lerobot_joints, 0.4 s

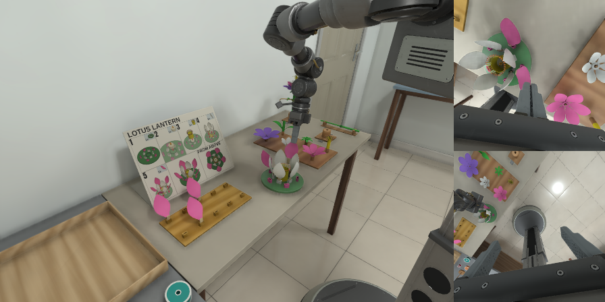R joints 138 28 -94 134 -71 43 -147, 342 -157 613, 0 0 -100, -20 -98 0, 110. L joints 78 4 -124 73 -65 2 22, 484 130 140, -13 15 -98, 62 -76 -20, 1. Torso joints 928. Base. Camera -318 726 623, 82 -31 -49, -35 -94 0
{"right_j1.pos": 138.0, "right_j2.pos": 27.6, "right_j3.pos": -93.8, "right_j4.pos": 133.5, "right_j5.pos": -71.2, "right_j6.pos": 43.2, "right_j7.pos": -146.7, "right_grip.pos": 100, "left_j1.pos": 78.0, "left_j2.pos": 3.5, "left_j3.pos": -123.5, "left_j4.pos": 73.4, "left_j5.pos": -64.6, "left_j6.pos": 2.2, "left_j7.pos": 21.9, "left_grip.pos": 1, "t1.pos": 928.0, "forward.pos": 0.0, "left.pos": 0.0, "turn_left.pos": 0.0}

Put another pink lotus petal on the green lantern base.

{"right_j1.pos": 138.0, "right_j2.pos": 27.6, "right_j3.pos": -93.8, "right_j4.pos": 133.5, "right_j5.pos": -71.2, "right_j6.pos": 43.2, "right_j7.pos": -146.6, "right_grip.pos": 100, "left_j1.pos": 76.5, "left_j2.pos": 3.4, "left_j3.pos": -124.1, "left_j4.pos": 71.8, "left_j5.pos": -63.4, "left_j6.pos": 1.4, "left_j7.pos": 21.1, "left_grip.pos": 0, "t1.pos": 928.0, "forward.pos": -0.1, "left.pos": 0.0, "turn_left.pos": 0.0}
